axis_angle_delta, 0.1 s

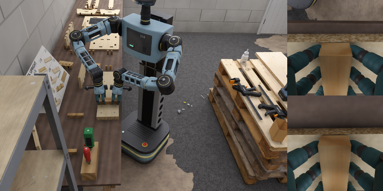R 414 -70 53, -6 7 -100, -77 -63 0, 33, tips 18 -25 130, 19 24 131, -19 24 130, -19 -25 130. L 357 -1 50, 11 -13 -99, 78 63 0, 33, tips 19 25 130, 19 -24 130, -19 -24 130, -19 25 131. Base. Camera 1245 796 1105, -64 -42 -65, -58 82 5

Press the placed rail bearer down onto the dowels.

right position: -0.1 0.1 -0.6; rotation: -0.99 -0.14 -0.07 0.4; gripper: 1.8; thumb: 0.0 2.9 -1.2; index: 0.0 -4.1 -2.3; middle: 0.0 -4.2 -2.4; ring: 0.0 4.1 -2.3
left position: 0.1 0.0 -1.2; rotation: 0.66 0.71 0.24 1.0; gripper: 1.8; thumb: 0.0 -3.0 -1.3; index: 0.0 4.1 -2.3; middle: 0.0 4.1 -2.3; ring: 0.0 -4.3 -2.3
